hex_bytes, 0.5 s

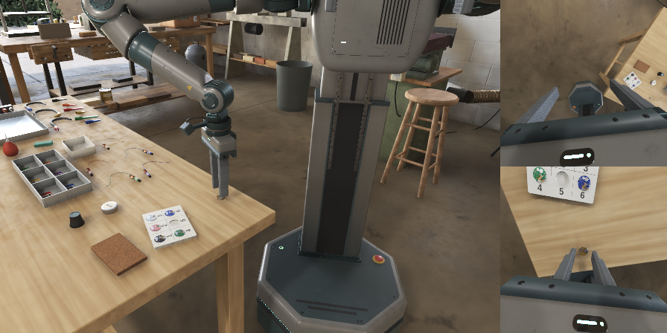R -79 496 813, 0 100 0, -45 0 89, 40. L 161 13 419, 0 100 0, -99 0 17, 128. Camera 528, 0 47 88, 100 -1 0

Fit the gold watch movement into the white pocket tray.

7F97F2868800800800B08800801800800800800000
